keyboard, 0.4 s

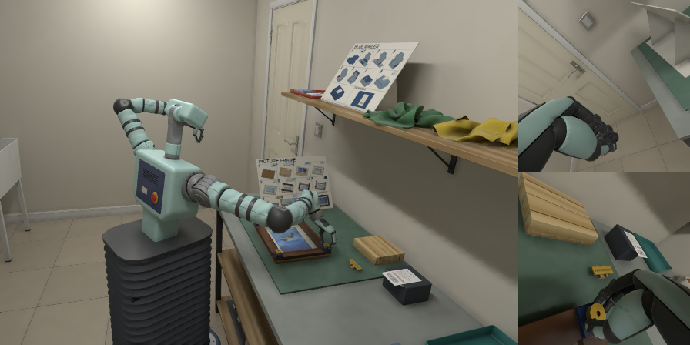R 321 737 1263, 0 100 0, 75 0 -66, 19, tips 15 24 104, 20 56 105, 5 56 105. L -316 479 1884, 1 100 0, -76 1 -65, 0, tips 12 -36 104, 20 -41 105, 6 -43 105. Base. Camera 1635, 2 33 95, 100 -5 0

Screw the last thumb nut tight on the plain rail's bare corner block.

R> q33 z4 thumb 0 -3 0 index 0 3 0 middle 0 3 0
